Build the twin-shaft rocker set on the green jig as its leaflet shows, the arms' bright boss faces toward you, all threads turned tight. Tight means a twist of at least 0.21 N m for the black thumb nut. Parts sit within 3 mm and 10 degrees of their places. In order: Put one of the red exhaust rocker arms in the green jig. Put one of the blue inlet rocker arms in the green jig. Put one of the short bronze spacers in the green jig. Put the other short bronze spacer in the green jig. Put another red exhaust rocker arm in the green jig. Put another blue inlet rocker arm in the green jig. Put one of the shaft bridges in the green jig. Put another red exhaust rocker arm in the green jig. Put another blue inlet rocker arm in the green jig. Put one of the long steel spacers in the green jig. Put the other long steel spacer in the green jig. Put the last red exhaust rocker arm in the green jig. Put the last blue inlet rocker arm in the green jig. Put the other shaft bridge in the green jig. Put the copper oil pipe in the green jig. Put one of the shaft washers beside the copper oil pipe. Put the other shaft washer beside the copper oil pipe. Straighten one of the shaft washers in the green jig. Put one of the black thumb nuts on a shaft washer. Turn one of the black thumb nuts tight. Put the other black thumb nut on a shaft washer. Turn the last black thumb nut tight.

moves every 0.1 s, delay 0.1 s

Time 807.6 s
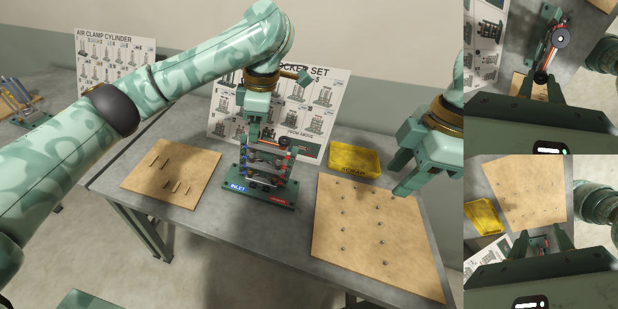C547 R577576306500600500464500407050e624542255 L514579343500600500479500402027e449549323

hold
hold
hold
L501499499500479500510
L501499499500458500507
L501499499500450499500
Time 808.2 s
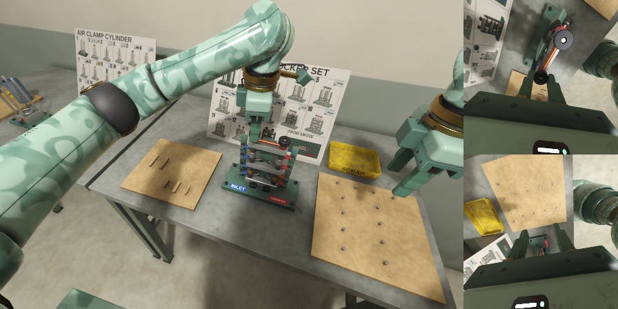C547 R577576306500600500464500407050e624542256 L514579343500600500489500401027e449548323

L500499500500449499500
L499499500500449500500
L500499500500449500500
L500499499500449500500e497487500
L500499499500449500500
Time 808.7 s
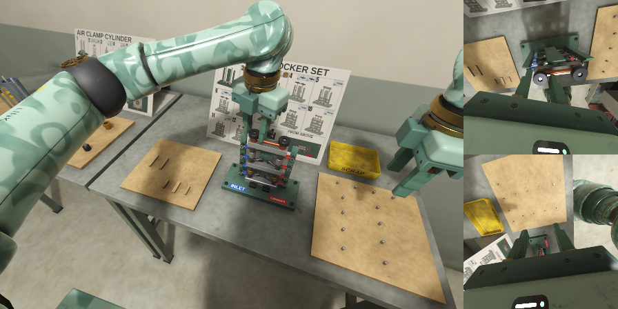C547 R577576306500600500464500407050e624542256 L515579343500600500581500442034e446538324

L500500499500449500500
L499499500500449500500
L499499500500449500500
L500499499500453500500
L500499499500471500500
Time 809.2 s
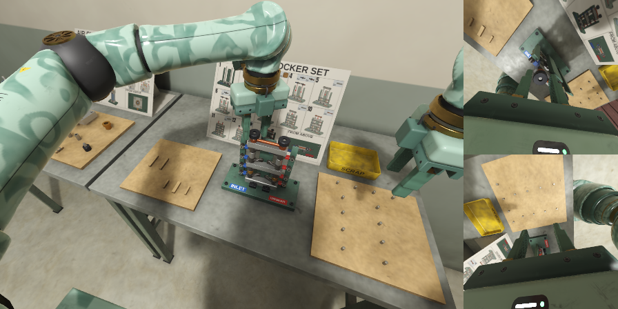C547 R577576306500600500464500407050e624542256 L515579343500600500594500534034e445530324

L500499499500494500481
L500499500500522500500
L500500500500544500500
L500500500500554500500
L500500500500557500500
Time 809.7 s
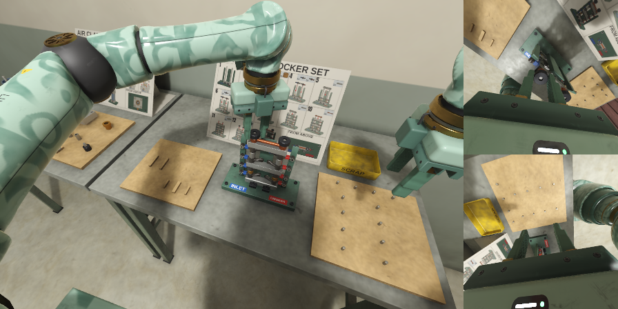C547 R577576306500600500464500407050e624542256 L515579343500600500598500518027e445531324

L501499500500557499500
L501499500500556499500
L501499500500556499500
L501499500500556500500
L501499500500556500500
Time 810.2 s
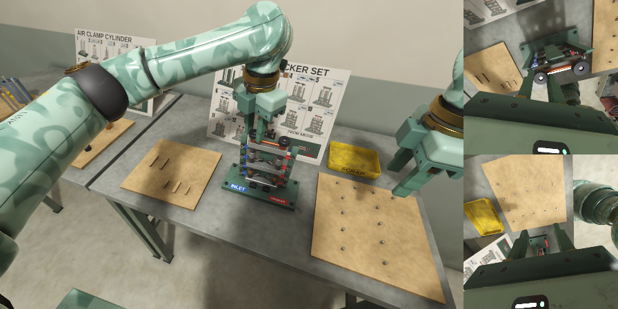C547 R577576306500600500464500407050e624542256 L514579343500600500556500417027e446540324

L502499500500553499500
L501499500500533499500
L500499499500512500500
hold
hold
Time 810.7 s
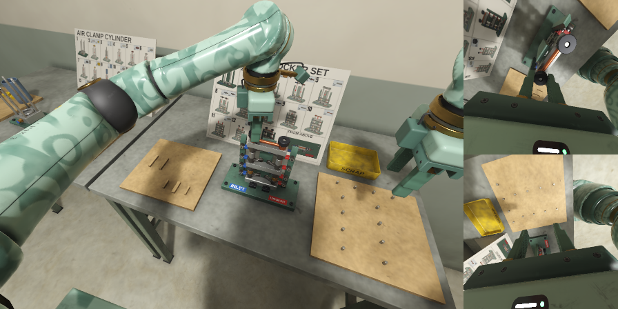C547 R577576306500600500464500407050e624542256 L515579343500600500499500400025e448547323

hold
L500499500500513500500
L500499500500523500500
L499499500500517500500
hold
L499499500500502500500
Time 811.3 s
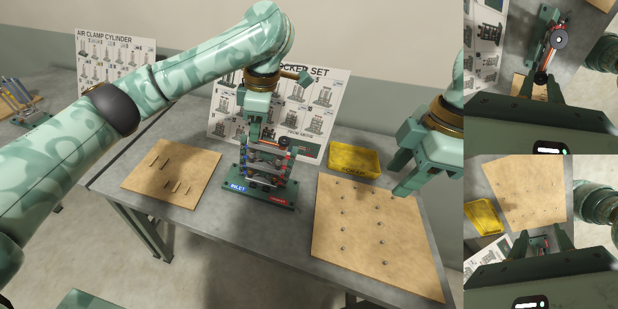C547 R577576306500600500464500407050e624542256 L515579343500600500478500402025e449548323

hold
hold
L500499500500479500510e499496501
L499499500500458500509
L499499499500450500500
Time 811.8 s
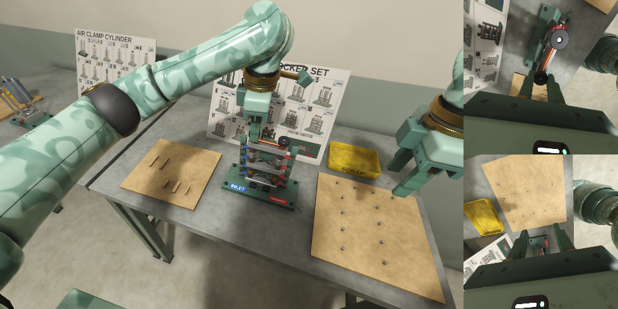C547 R577576306500600501464500407050e624542256 L515579343500600500489500401027e449548323

L500499499500449500500
L500499499500449500500
L500499500500449500500
L500500500500449500500
L500500499500449500500
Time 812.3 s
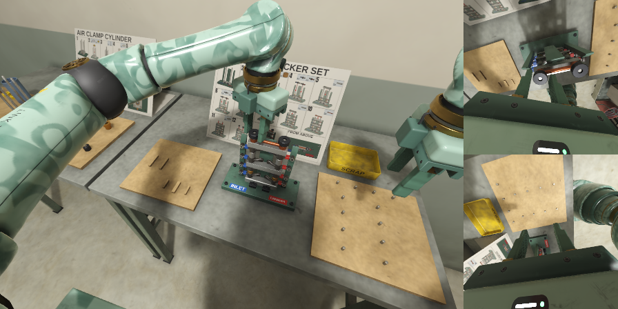C547 R577576306500600500464500407050e624542256 L515579343500600500575500434034e446538324

L499499499500449500500
L499499499501450500500
L500499499500450500500
L500499500500453500500
L500499500500470500500
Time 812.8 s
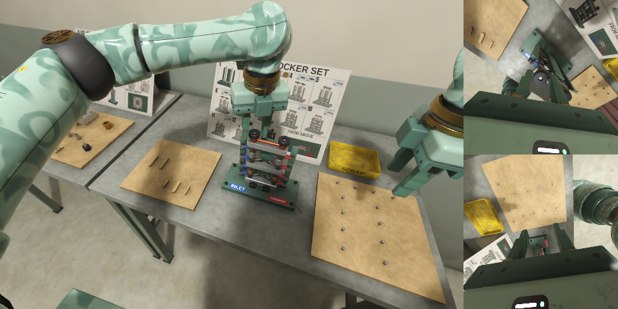C547 R577576306500600500464500407050e624542256 L515579343500600500597500524034e445529324

L500499499500493500481
L500499499500522500500
L500499500500545500500
L500499500500555500500
L500499500500557500500
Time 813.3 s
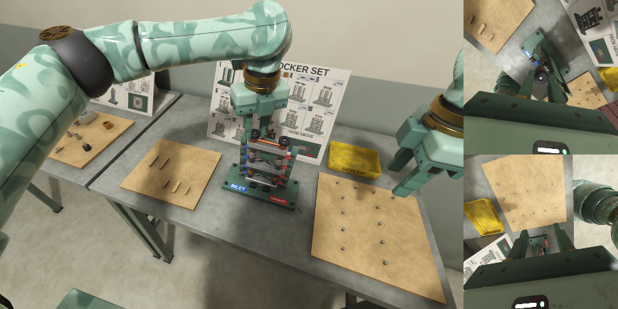C547 R577576306500600500464500407050e624542256 L515579343500600500596500528026e445530324

L501499500500557499500
L501499500500557499500
L501499500500557500500
L501499500500557500500e507521499
L501499500500557500500
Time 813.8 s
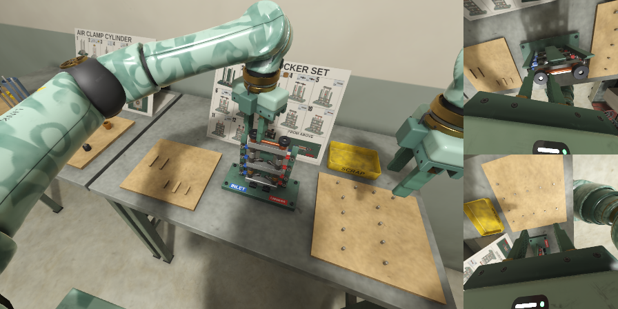C547 R577576306500600500464500407050e624542256 L514579343500600500565500424026e446539324

L501499500500553499500
L501499500500534499500
hold
hold
L502499499500502500500
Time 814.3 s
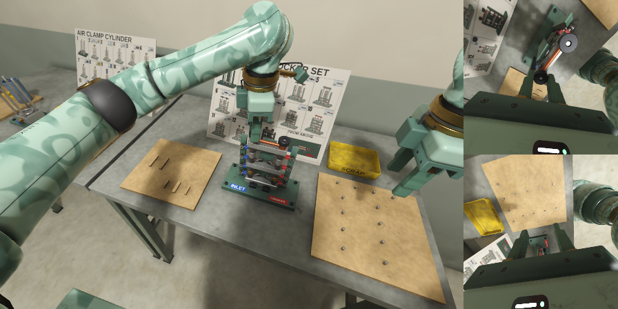C547 R577576306500600501464500407050e624542256 L514579343500600500501500400026e448547324

hold
hold
L501499500500514500500
L501498500500525500500
L501498499500519500500
hold
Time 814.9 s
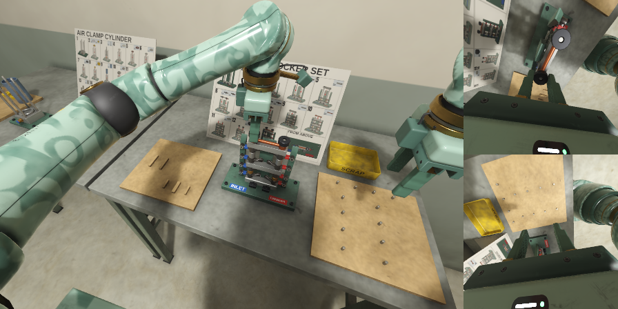C547 R577576306500600500464500407050e624542256 L514579343500600500483500401027e449548323

hold
L500499500
L500499500500502500500
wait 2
L500499500500501500510
L500499500500501500509
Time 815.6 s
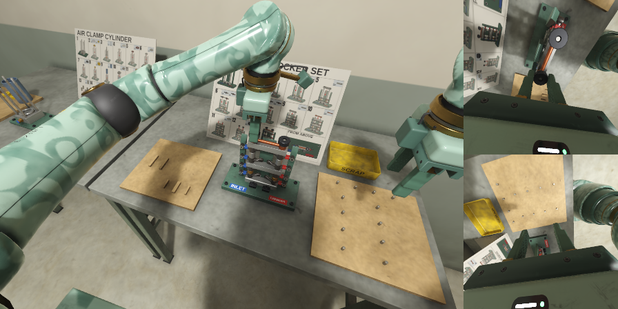C547 R577576306500600501464500407050e624542256 L515579343500600500477500403027e449548323

hold
L500499499
L500495499
L500489499
L497478499
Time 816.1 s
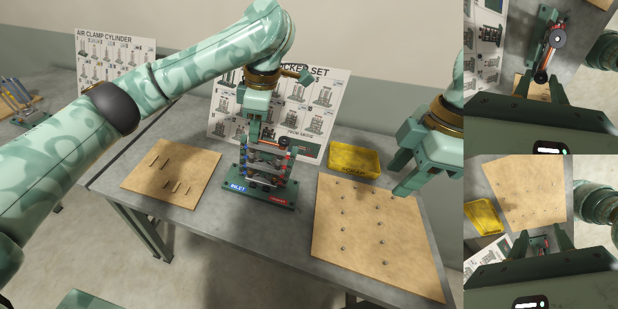C547 R577576306500600500464500407050e624542256 L515578343500600500476500403036e449548323

L493465498
L483459496
L469459493e467462499
L459463492e458463496
L457467492e460466493
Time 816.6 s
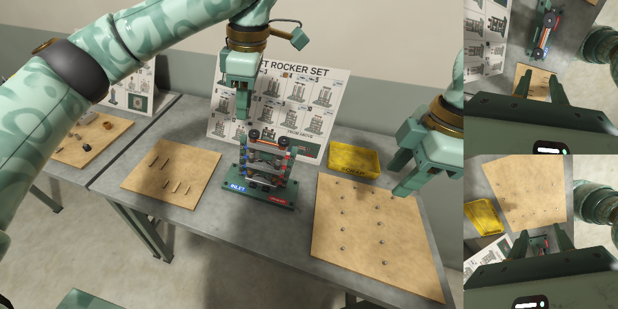C547 R577576306500600500464500407050e624542256 L505559341500600501476501403036e441532324

L465474493e468474492
L477482494e478482493
L488491496
L495496499
hold
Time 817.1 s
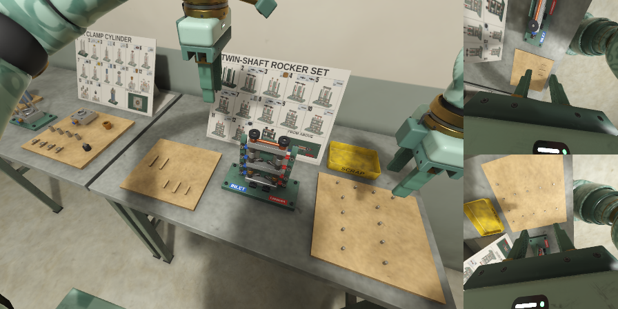C547 R577576306500600500464500407050e624542256 L491549339500600500476501403036e426520321

hold
hold
hold
hold
hold
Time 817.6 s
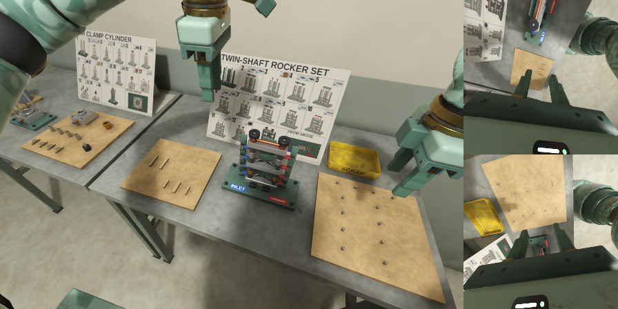C547 R577576306500600500464500407050e624542256 L491549339500600500476500403036e426520320

hold
hold
hold
hold
hold
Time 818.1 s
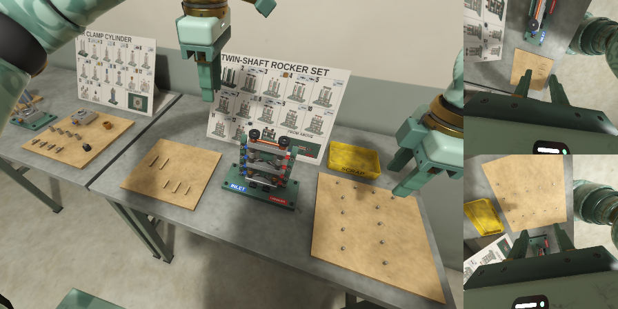C547 R577576306500600500464500407050e624542256 L491549339500600500476500403036e426520320

done
